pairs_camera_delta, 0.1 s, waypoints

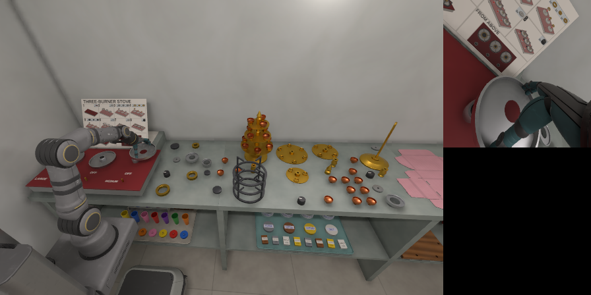R -445 22 1111, 7 81 58, 22 -58 79, 81, tips 15 -15 102, 20 108 93, 3 107 97. Base. Camera 1678, -4 -79 -61

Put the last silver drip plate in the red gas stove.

position x=-45 y=+15 z=-8 rotation rx=-0.4 ry=+0.9 rz=-1.1 thumb thumb_x=+0 thumb_y=-12 thumb_z=-5 index index_x=+1 index_y=+5 index_z=-4 middle middle_x=-1 middle_y=+6 middle_z=-4 | base forward=+0 left=+1 turn_left=+0.0
